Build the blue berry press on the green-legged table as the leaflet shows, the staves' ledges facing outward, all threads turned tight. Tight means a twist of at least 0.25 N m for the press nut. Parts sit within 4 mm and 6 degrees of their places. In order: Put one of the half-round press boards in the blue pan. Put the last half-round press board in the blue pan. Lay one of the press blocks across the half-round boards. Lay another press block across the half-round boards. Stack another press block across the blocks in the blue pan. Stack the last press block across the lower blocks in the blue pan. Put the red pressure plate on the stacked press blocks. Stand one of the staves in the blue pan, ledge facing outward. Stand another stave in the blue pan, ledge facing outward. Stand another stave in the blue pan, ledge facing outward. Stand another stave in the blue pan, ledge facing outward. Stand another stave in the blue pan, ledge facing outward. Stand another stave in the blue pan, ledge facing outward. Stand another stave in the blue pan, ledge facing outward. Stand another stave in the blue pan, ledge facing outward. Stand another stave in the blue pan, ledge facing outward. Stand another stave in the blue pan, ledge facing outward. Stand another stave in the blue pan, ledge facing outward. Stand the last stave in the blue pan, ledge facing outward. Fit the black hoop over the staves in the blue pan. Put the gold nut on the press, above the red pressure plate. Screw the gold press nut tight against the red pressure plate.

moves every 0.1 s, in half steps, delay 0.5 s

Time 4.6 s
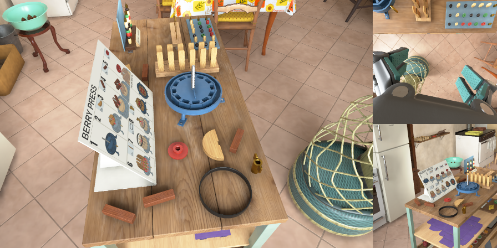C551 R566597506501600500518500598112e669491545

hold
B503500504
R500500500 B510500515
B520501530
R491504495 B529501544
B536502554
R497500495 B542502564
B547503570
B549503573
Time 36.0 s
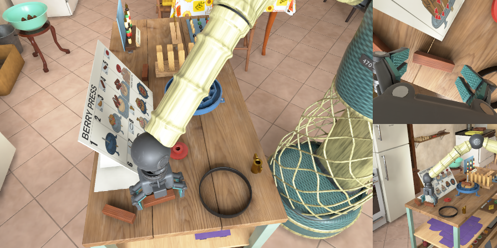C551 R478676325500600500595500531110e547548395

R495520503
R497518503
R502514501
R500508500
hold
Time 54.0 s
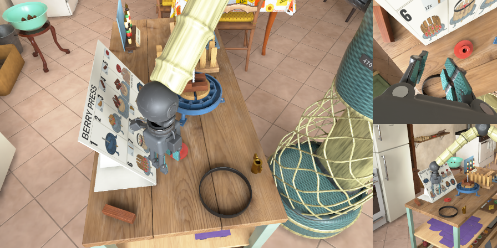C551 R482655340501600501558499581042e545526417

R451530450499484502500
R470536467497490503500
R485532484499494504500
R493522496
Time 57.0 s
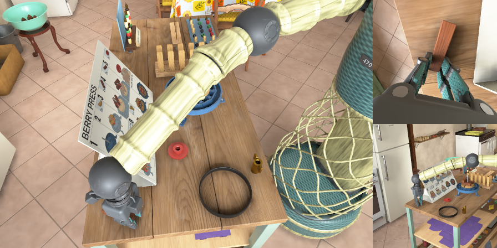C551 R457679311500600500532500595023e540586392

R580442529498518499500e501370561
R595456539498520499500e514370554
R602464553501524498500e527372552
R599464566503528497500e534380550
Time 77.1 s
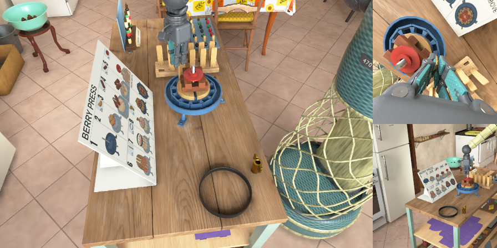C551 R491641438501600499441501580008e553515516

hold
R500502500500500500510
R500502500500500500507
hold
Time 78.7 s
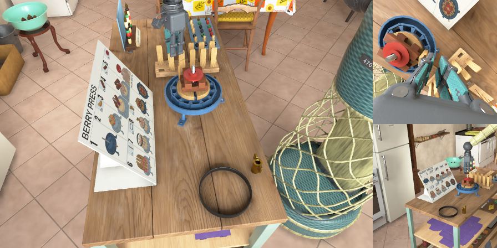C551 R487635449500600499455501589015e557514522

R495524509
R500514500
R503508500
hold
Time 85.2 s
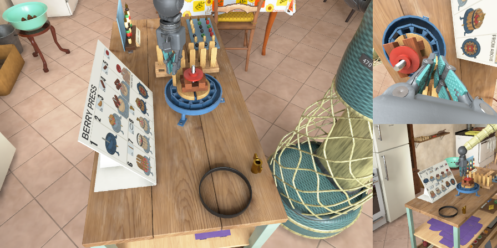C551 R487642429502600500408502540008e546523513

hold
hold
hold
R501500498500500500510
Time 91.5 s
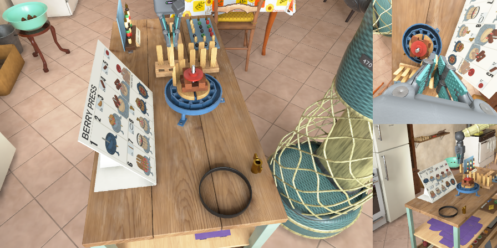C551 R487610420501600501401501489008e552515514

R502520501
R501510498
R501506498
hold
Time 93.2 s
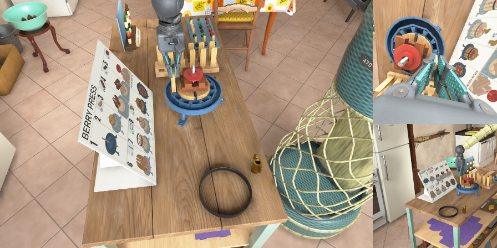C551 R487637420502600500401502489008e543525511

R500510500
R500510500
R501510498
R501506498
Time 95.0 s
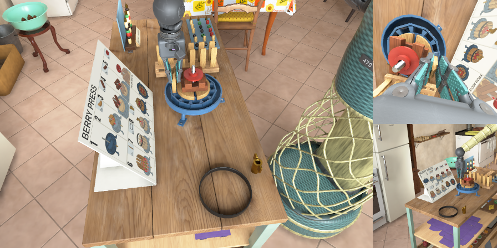C551 R487643420502600500401502489015e542527509

R514434554500544500500e547464550
R524464586500570500500e554470567
R528500613500590500510e560476572
R525516621502598501500e562476569
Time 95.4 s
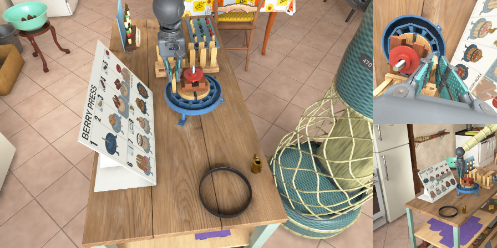C551 R487641420502600500401502489015e542526510

R527516620503598500500e563478564
R529512620503598500500e564476557
R531520615503596500500e562476548
R524536604503586500500e545482533
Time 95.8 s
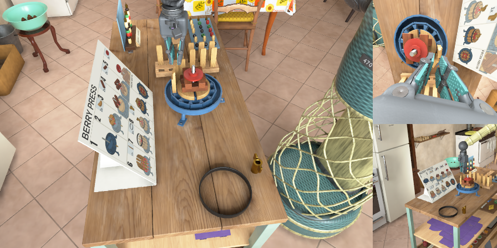C551 R490630431501600499402502521015e552519520

R518550581501568498500
R509554547501540498500
R504546520503516500500
R502532504503504500500
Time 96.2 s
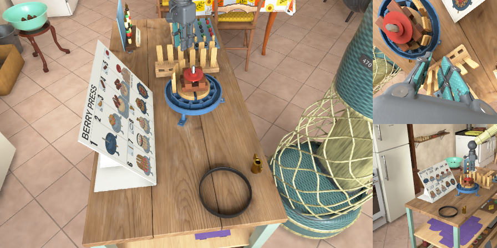C551 R496633457501600499441501581025e566515534

R500518500e490508497
R502510501
hold
R501500498
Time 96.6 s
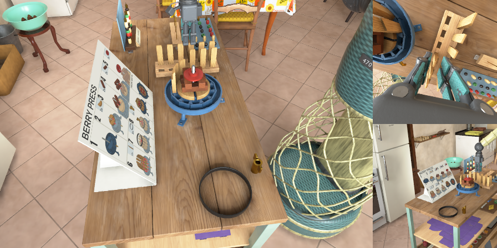C551 R500642474501600499487501599025e572513540

hold
hold
hold
R500514497
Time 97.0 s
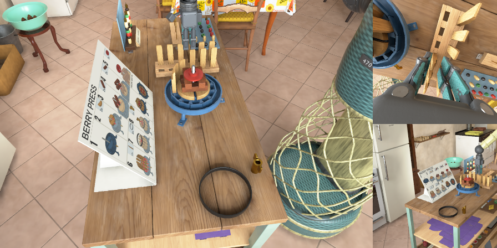C551 R501648475501600500488500599025e570515539

R501526496
R500530497
R500526500e485510495
R500520500e488510498
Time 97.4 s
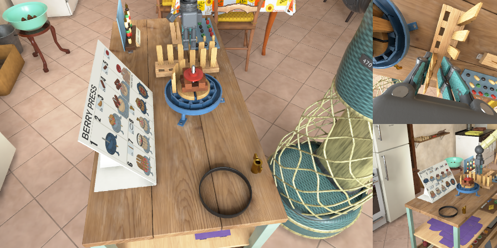C551 R501648475501600500488500599025e569515538

R501512498e493506499
Re498502499
R501500498
hold
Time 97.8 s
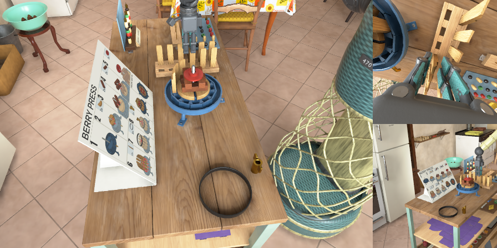C551 R501652475501600500488500599025e567516537

R501498498500500500475
hold
hold
R500500500
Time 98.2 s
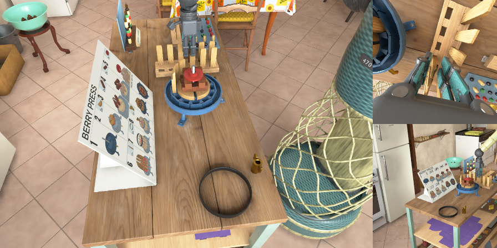C551 R501655475501600500488500599025e565517536

hold
hold
hold
R501484498
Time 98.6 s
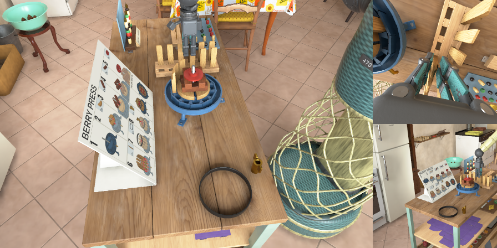C551 R501655475501600500488500599009e565517536

R501464498
R501432498e534478516
R501406496502496501500e546472520
R500390482500482500500e544472516
R497392461501464498500e529480506
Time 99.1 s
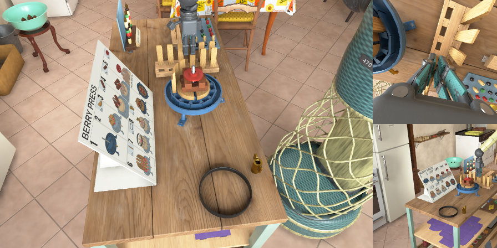C551 R501655475501600500488500599008e565517536

R493408434501440498500e502492494
R490426413501420498500e480502483
R488438403500410500500e465508473
R488444400500406500500e460510466
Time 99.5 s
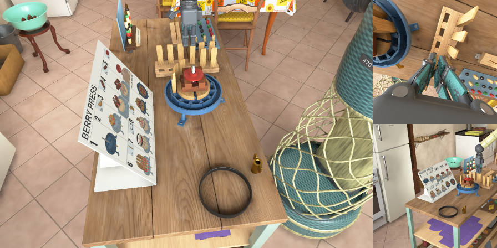C551 R501642475500600500487500599008e572513539

R489444399498404499500e459510462
R489444399498406499500e457508458
R489446399498406499500e458508454
R489448399498406499500e458506448
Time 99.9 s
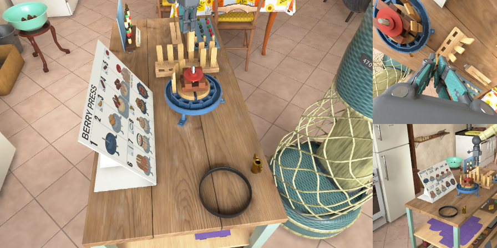C551 R499622462501600501448500586008e574510538

R488450400500406500500e457508445
R489460404500408500500e457510445
R491506421498424499500
R493556444498446499500
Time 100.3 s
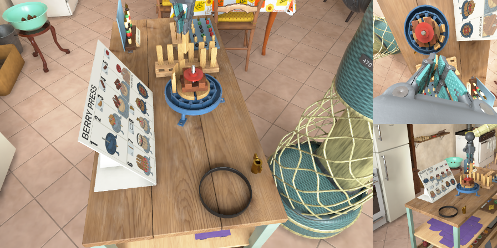C551 R496610441501600501405500532008e565511530

R495592472499470502500
R498606490e467538490
R500606500e470540495
R500598503e472536492
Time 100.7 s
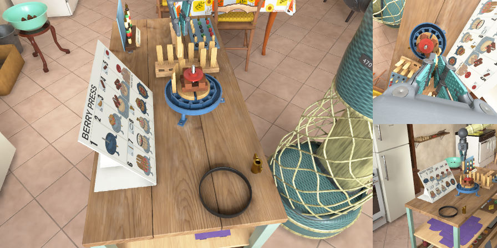C551 R493599420501600502407501463008e556513518

R502576501
R502552501
R502528501
R502516501
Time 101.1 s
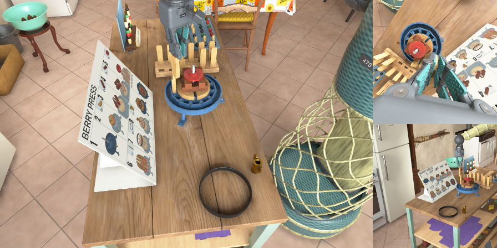C551 R492615412501600501420501440008e547519511

R501508498
R501506498
hold
hold
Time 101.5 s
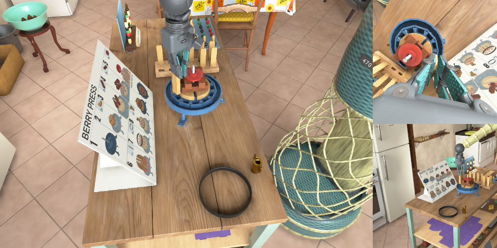C551 R492632412500600501420501440008e543525509

hold
R500500500
R500506500501500498500
R500510500
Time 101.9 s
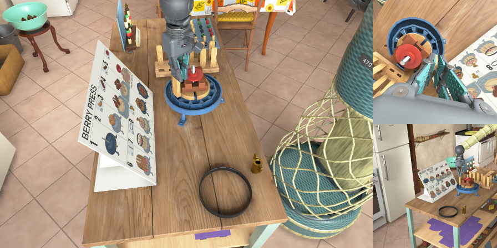C551 R492635412500600501420501441008e542526509

R500510500
R500510500
R501510498
R501510498
R500510500
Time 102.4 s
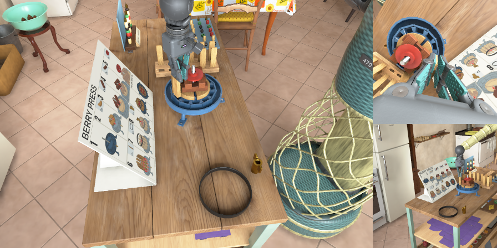C551 R492636412501600501420501441008e542526508

R500512500
R500510500
R500510500500500500500e495512503
R501510498e495512503
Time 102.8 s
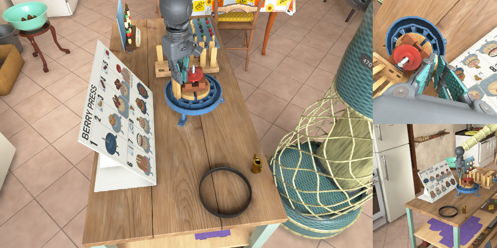C551 R492638413501600501420502441008e541527508

R500510500e496506499
R500510500
R501508498
hold
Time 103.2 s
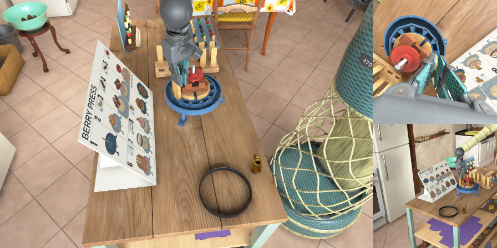C551 R492640413501600501420502441008e540528507

hold
R500506500
hold
R500500500
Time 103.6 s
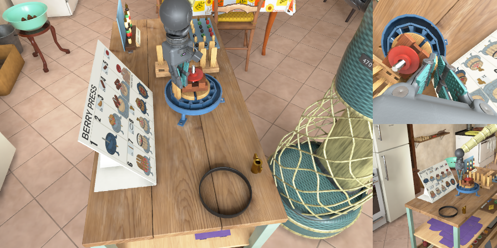C551 R492642413501600501420502441008e539529507

hold
hold
R501500498
R501500498502500501510
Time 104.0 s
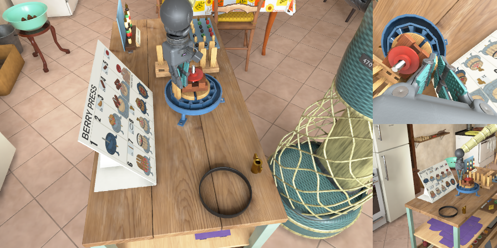C551 R492642413501600501420502441008e539529507

R501500498500500500507
R500500500500500500500
hold
R501494498
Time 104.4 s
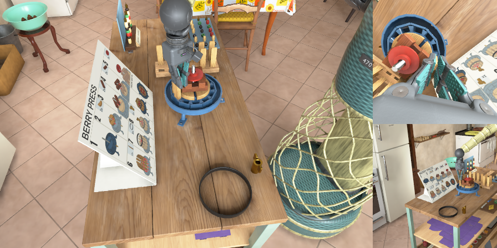C551 R492642413501600501420502441008e539529507

R501484498498500499500
R503464503498504499500
R504434511500512500500
R511422530500528500500e535466535
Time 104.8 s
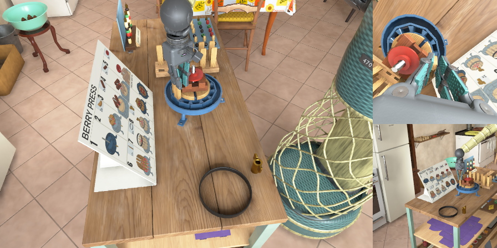C551 R492642413501600501420502441015e539529507

R521446562500558500500e546470557
R527484589500582500500e552472568
R529508598500590500500e554476567
R529518598500592500510e553480564
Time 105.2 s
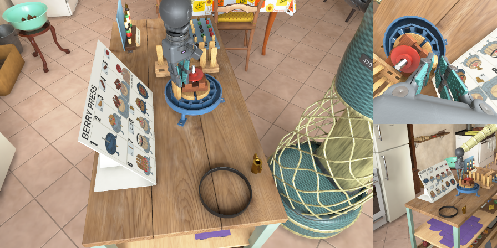C551 R492639413501600501419502441015e541528508

R530520597502592501500e553482558
R530520597503592500500e554482554
R529522598501592498500e555482549
R529522598500594500500e558482546
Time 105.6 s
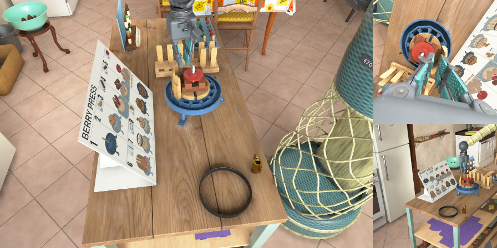C551 R496628425501600500403501477015e550521519

R529522598503594500500e557480544
R530524594503588500500e551480533
R525530585503578500500e542482522
R520538567503562500500e525488511
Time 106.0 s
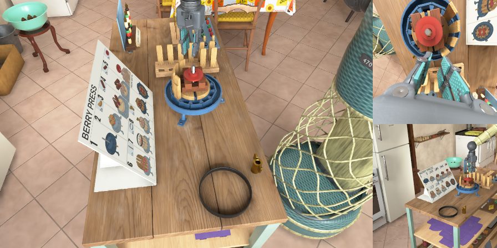C551 R503632446501600500410501544025e562517533

R510540537501536498500
R504536514501516498500
R502526504
R503514500
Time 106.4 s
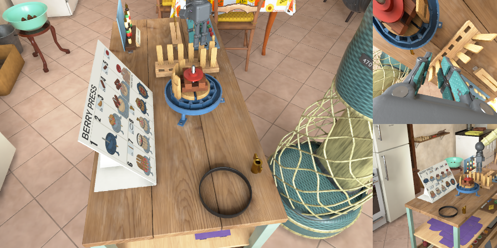C551 R509637467501600499458501591025e575513543

R501506498
hold
R498502499
hold
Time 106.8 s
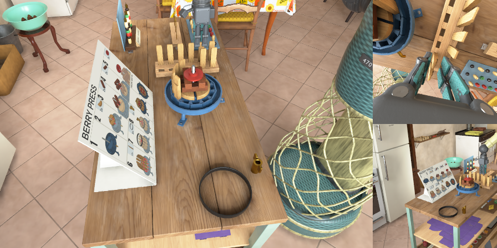C551 R512645476501600500488501599025e577513544

hold
hold
R501512498
R503524500
